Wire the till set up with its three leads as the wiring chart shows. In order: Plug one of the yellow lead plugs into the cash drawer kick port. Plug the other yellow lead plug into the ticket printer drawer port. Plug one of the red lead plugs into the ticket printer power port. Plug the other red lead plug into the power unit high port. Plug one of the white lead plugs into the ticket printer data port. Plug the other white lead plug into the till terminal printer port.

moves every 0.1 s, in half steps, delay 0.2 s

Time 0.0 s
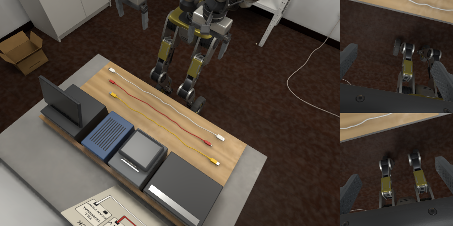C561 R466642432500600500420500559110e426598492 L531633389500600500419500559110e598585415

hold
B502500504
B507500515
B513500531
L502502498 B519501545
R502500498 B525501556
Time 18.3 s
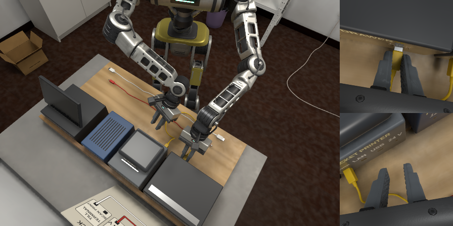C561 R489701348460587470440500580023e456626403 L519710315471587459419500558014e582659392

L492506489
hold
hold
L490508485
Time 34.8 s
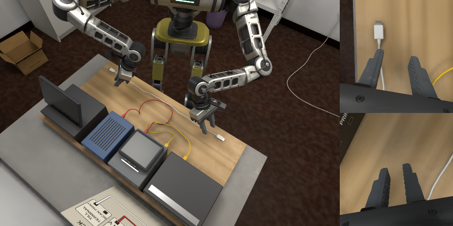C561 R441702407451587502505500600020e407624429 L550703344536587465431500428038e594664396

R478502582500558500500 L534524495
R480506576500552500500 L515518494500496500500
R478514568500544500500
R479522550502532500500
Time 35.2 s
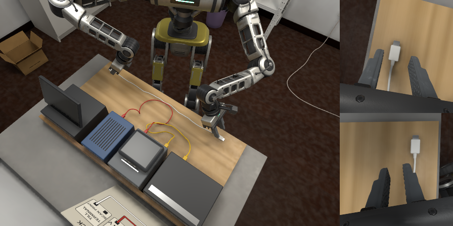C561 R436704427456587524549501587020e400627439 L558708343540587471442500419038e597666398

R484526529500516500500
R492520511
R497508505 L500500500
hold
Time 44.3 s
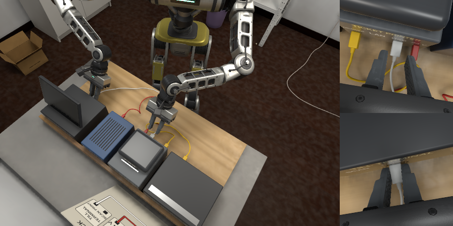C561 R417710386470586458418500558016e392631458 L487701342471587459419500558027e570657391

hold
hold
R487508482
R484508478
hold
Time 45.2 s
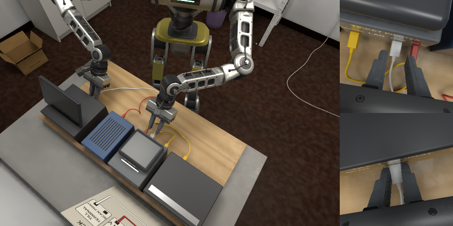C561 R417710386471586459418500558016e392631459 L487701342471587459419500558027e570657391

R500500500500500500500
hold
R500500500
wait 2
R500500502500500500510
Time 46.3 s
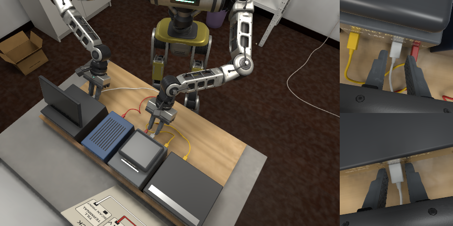C561 R417709386471587459418500558026e392631459 L487702342471587459419500558027e570657391

R513460518 L516470524
R518442524 L521462531
R518430525 L523458533
R518428524 L523458533
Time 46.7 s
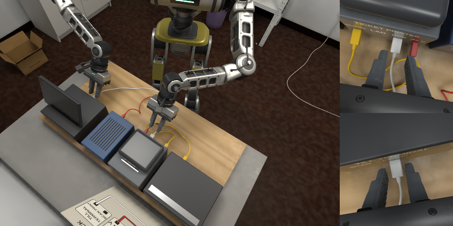C561 R420703389471587459418500558026e391630463 L489697345471587459419500558027e574656390

R513440518 L520464527
R508458513 L515474520
R505476505 L508486513
hold
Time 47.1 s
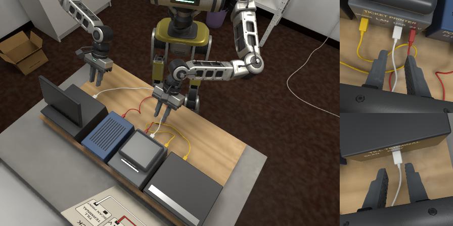C561 R423688394471586459418500558026e390628468 L494688352471587459419500558027e580654390

L500500500
hold
L500500500
hold
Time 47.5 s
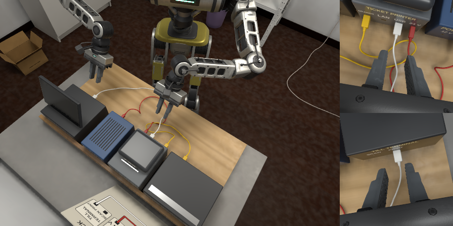C561 R423687394471587459418500558026e390628468 L495687353471587459419500558027e580654390

hold
L502498502
hold
L500498502
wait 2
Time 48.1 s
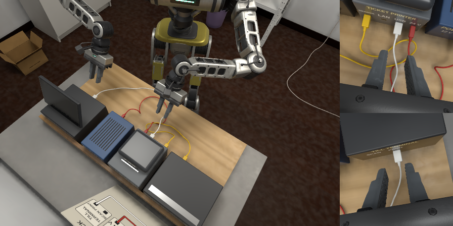C561 R423687394471587459418500558026e390628468 L495687353471587459419500558027e580653390

hold
hold
hold
hold
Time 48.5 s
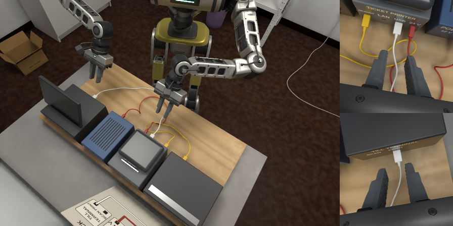C561 R423687394471587459418500558026e390628468 L495687353471587459419500558027e580653389

hold
hold
hold
hold
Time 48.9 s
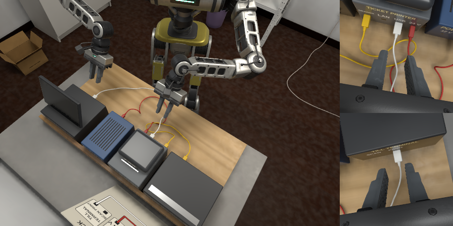C561 R423687394471587459418500558026e390628468 L495687353471587459419500558027e580653389

done
